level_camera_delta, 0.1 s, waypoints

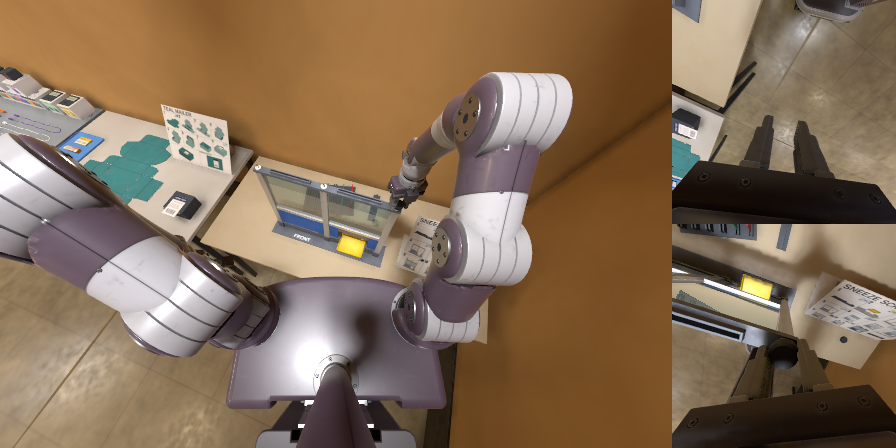R 204 612 398, 0 100 0, 99 0 17, 35. L -383 646 166, -22 98 3, 1 4 -100, 28. Base. Head 0 62. Camera 1829, 0 88 47, 100 0 0

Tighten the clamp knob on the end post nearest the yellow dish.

R499499500500499499493 L499500499499500500500 B500500500 E501500
